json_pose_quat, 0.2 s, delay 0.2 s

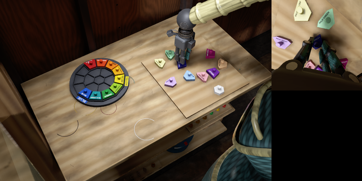R 702 -375 66, 0 0 -100, 14 -99 0, 28. Base. Camera 37 391 1188, 47 -34 -81, -63 -78 -4
{"arm": {"position": [0.702, -0.375, 0.066], "rotation": [0.000, -0.998, -0.070, 0.000], "gripper": 0.028}, "base": [0.000, 0.000, 0.000]}

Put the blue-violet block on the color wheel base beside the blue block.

{"arm": {"position": [0.702, -0.375, 0.046], "rotation": [0.000, -0.998, -0.070, -0.001]}}
